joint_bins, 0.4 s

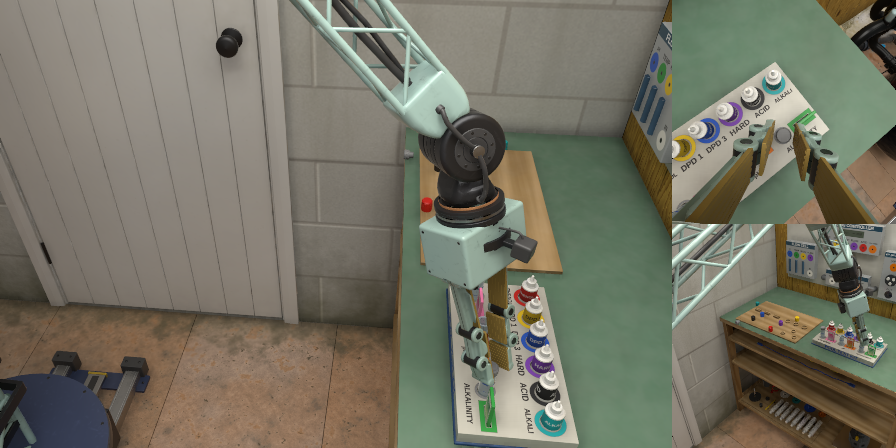R joints 1 60 78 -27 31 66, 1046 -89 99, 24 -23 -94, -70 -72 0, 30. Torso joints 221. Camera 887 -667 821, -9 76 -64, 99 11 0

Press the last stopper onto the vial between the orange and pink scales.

128 127 128 129 129 127 52 128
